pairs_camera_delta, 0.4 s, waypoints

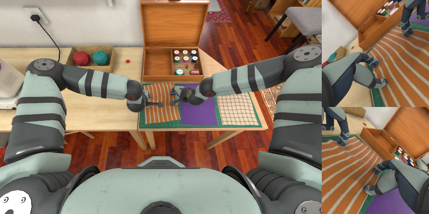R 71 -45 696, -22 46 86, -15 -89 43, 46, tips 13 10 104, 20 69 105, 5 69 105, -8 34 55. L -66 -27 688, 16 43 89, 14 88 -45, 46, tips 13 -10 104, 20 -69 106, 5 -69 105, -8 -34 56. Base. Head 0 62. Camera 1361, 0 -47 -88

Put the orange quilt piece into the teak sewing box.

R: position x=+1 y=+5 z=-1 rotation rx=-0.1 ry=+0.0 rz=+0.0 grip=-11 thumb thumb_x=+0 thumb_y=+6 thumb_z=+0 index index_x=+0 index_y=-7 index_z=+0 middle middle_x=+0 middle_y=-5 middle_z=+0 ring ring_x=+0 ring_y=-1 ring_z=+0 | L: position x=+1 y=+6 z=+0 rotation rx=-0.3 ry=+0.0 rz=+0.1 grip=-11 thumb thumb_x=+0 thumb_y=-6 thumb_z=+0 index index_x=+0 index_y=+7 index_z=+0 middle middle_x=+0 middle_y=+5 middle_z=+0 ring ring_x=+0 ring_y=-1 ring_z=+0 | base forward=+0 left=+0 turn_left=+0.0
